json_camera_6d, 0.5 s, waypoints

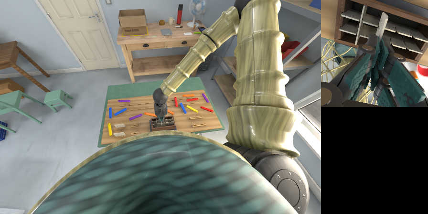R 3 84 765, 1 62 78, 99 -12 8, 2. Base. Head -15 57. Camera 849, 0 -55 -83
{"arm": {"position": [0.003, 0.084, 0.765], "rotation": [-0.139, -0.774, 0.618, 0.990, -0.118, 0.076], "gripper": 0.002}, "base": [0.000, 0.000, 0.000], "head": [-0.264, 0.987]}

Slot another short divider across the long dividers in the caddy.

{"arm": {"position": [0.004, 0.094, 0.772], "rotation": [-0.140, -0.822, 0.552, 0.990, -0.115, 0.079], "gripper": 0.000}, "base": [0.000, 0.000, 0.000], "head": [-0.263, 0.987]}
